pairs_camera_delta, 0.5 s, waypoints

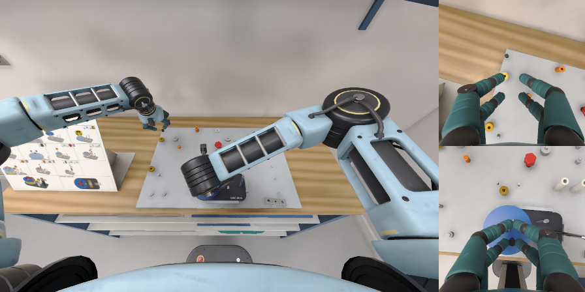R -43 109 513, -3 22 97, 100 -8 4, 0, tips 19 -5 131, 19 8 131, -19 13 131, -19 -12 131. L -260 -95 628, -11 24 96, 97 -20 16, 22, tips 19 19 131, 19 -19 131, -19 -20 131, -19 19 132. Base. Head 0 52. Camera 578, 0 -62 -78

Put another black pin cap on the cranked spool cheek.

R: position x=+0 y=+5 z=+6 rotation rx=-0.4 ry=-0.5 rz=+0.2 thumb thumb_x=+0 thumb_y=+2 thumb_z=-1 index index_x=+0 index_y=-4 index_z=-2 middle middle_x=+0 middle_y=-5 middle_z=-2 ring ring_x=+0 ring_y=+5 ring_z=-2 | L: position x=+0 y=+0 z=+1 thumb thumb_x=+0 thumb_y=+1 thumb_z=+0 index index_x=+0 index_y=+0 index_z=+0 middle middle_x=+0 middle_y=+0 middle_z=+0 ring ring_x=+0 ring_y=+0 ring_z=+0 | base forward=+0 left=+0 turn_left=+0.0
